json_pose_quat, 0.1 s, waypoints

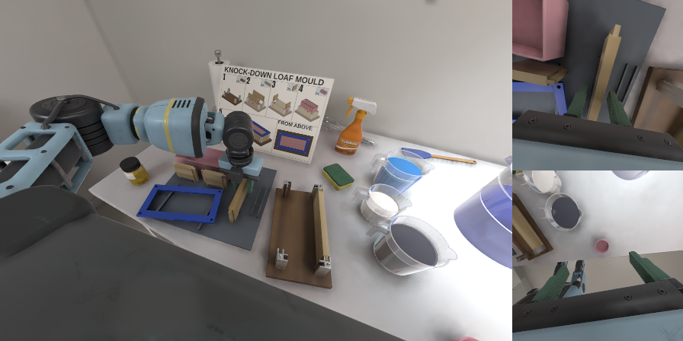R 298 -354 312, 0 0 -100, 0 -100 0, 110. L 446 187 59, 1 1 -100, 4 -100 -1, 36. Base. Head 20 47. Camera 128 27 510, 64 23 -73, 34 -94 0
{"right": {"position": [0.298, -0.354, 0.312], "rotation": [0.000, -1.000, -0.001, -0.002], "gripper": 0.110}, "left": {"position": [0.446, 0.187, 0.059], "rotation": [0.003, -1.000, -0.020, -0.003], "gripper": 0.036}, "base": [0.000, 0.000, 0.000], "head": [0.349, 0.815]}

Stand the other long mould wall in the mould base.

{"right": {"position": [0.297, -0.354, 0.312], "rotation": [0.000, -1.000, 0.000, 0.000]}, "left": {"position": [0.446, 0.187, 0.055]}, "head": [0.340, 0.814]}
